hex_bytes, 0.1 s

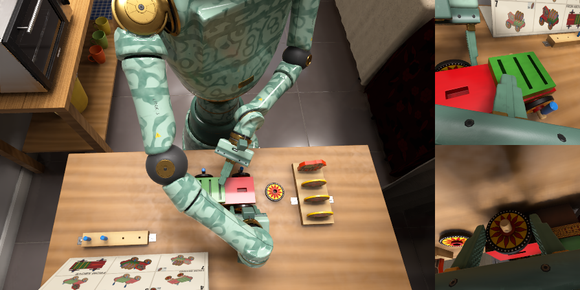R 95 848 162, -2 82 58, -100 0 -3, 63. L 27 796 243, -38 48 -79, -90 0 43, 0. Base. Camera 885, 1 91 42, 100 -1 0

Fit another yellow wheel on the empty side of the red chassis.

8048027FC7FF80A7FE465800800800800800800FFF800800800
